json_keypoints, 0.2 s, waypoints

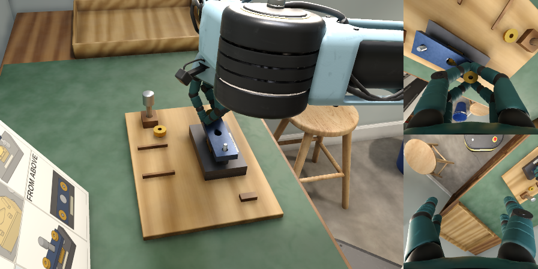R 499 -147 1115, 0 0 -100, 0 100 0, 112, tips 19 -66 131, 19 66 131, -19 66 131, -19 -66 131. L 440 171 883, -1 0 -100, 96 -29 -1, 0, tips 19 5 130, 19 -6 131, -19 -5 130, -19 6 130. Camera 179 743 1334, 34 -70 -63, -88 -47 4
{"right": {"points": [499.5, -146.6, 1235.2, 499.2, -212.5, 1115.3, 499.2, -80.8, 1115.2], "thumb": [18.6, -65.9, 131.2], "index": [18.6, 65.7, 131.2], "middle": [-18.6, 65.7, 131.2], "ring": [-18.6, -65.7, 131.2]}, "left": {"points": [440.6, 171.6, 1003.2, 449.3, 168.3, 883.2, 430.2, 174.2, 883.3], "thumb": [18.8, 5.2, 130.0], "index": [18.6, -6.3, 130.6], "middle": [-18.6, -5.2, 130.1], "ring": [-18.6, 6.3, 130.3]}}

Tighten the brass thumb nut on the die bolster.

{"right": {"points": [499.7, -146.7, 1235.0, 499.3, -212.6, 1115.0, 499.5, -80.9, 1115.0]}, "left": {"points": [441.0, 171.6, 1003.8, 451.6, 163.7, 883.8, 428.7, 178.7, 883.9], "thumb": [18.9, 13.3, 131.0], "index": [18.6, -12.8, 131.1], "middle": [-18.6, -12.8, 130.6], "ring": [-18.6, 12.9, 130.7]}}
